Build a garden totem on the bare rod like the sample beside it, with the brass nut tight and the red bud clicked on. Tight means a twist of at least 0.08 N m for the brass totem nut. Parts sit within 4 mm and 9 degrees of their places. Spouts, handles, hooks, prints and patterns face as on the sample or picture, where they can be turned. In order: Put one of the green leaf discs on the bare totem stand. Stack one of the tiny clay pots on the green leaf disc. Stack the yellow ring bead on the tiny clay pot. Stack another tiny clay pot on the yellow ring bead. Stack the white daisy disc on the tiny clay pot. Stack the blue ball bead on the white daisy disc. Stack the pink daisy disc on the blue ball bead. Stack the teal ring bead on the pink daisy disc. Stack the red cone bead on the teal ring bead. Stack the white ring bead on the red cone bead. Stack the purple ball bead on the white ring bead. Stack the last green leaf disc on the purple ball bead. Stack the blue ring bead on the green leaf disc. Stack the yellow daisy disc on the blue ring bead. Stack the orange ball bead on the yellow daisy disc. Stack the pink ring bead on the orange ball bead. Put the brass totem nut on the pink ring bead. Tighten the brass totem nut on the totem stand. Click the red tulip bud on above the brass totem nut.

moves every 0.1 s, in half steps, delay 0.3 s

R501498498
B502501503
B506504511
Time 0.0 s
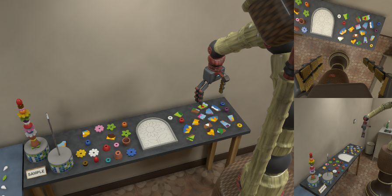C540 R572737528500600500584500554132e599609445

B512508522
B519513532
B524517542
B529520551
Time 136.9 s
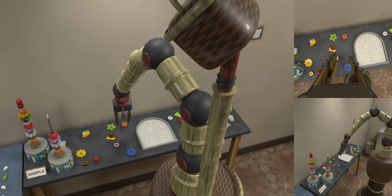C540 R466781536496596526599501514043e507634465

R587534565501516498500
R586534562500516500500
R586536562500516500500
R586536562498516499500
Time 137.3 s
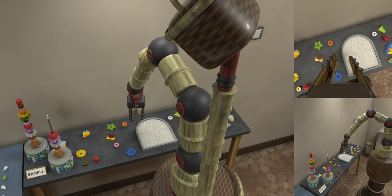C540 R484789550500597525600500501043e512640477

R585536564500516497500
R586536562501516498500
R586538559500514500500
R585540558500514500500
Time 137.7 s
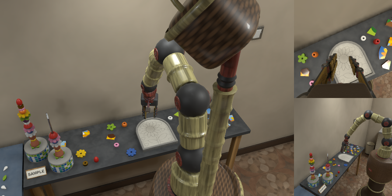C540 R502797564502597523599500489043e519647489

R580540554500516500500
R570538545500516500500
R550532533500514500500
R531526519498512499500
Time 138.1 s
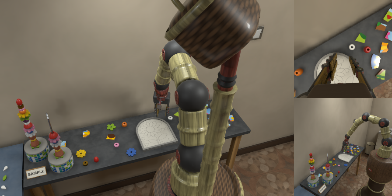C540 R518805575504598521598500480043e526654497

R515514508
hold
R501496498503500500500
hold
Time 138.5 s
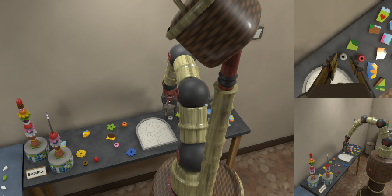C540 R530813582506598519595500469043e531663504

hold
hold
hold
R500496497
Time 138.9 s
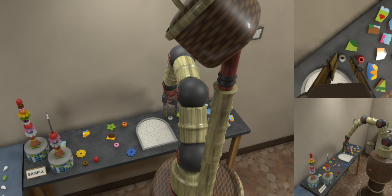C540 R530814583506598520595500468043e531664504

R498496496
hold
R500496497
hold
hold
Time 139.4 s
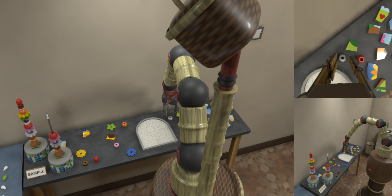C540 R530814583506598520595500468043e531664504

R500514500
R502530501500500500495
R500534500
R500522500
R501510498
R503500497
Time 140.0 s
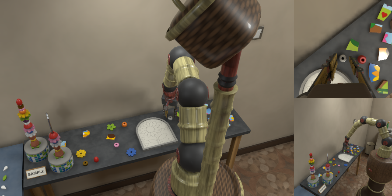C540 R530817583506598519595500468043e531667506

hold
R503500497500500500481
hold
hold
